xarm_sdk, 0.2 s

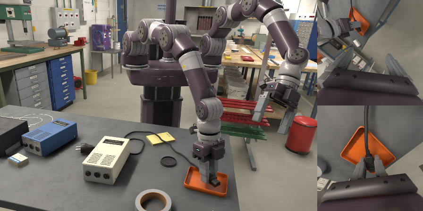R 587 -26 31, 15 6 -99, -37 93 0, 27. L 588 157 204, 29 -44 -85, 12 90 -42, 94. Base. Camera 1131 -341 505, -90 23 -37, 23 97 4
right.set_servo_cartesian([587.4, -26.2, 31.3, -179.8, 9.5, -158.4])
right.set_gripper_position(243)
left.set_servo_cartesian([587.7, 156.9, 204.5, -153.8, 18.2, -178.9])
left.set_gripper_position(850)
base.move(0.0, 0.0, 0.0)

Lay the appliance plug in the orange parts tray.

right.set_servo_cartesian([586.5, -26.5, 19.2, -179.8, 9.4, -158.4])
right.set_gripper_position(3)
left.set_servo_cartesian([587.6, 157.0, 204.4, -153.8, 18.1, -178.9])
base.move(0.2, 0.1, 0.0)
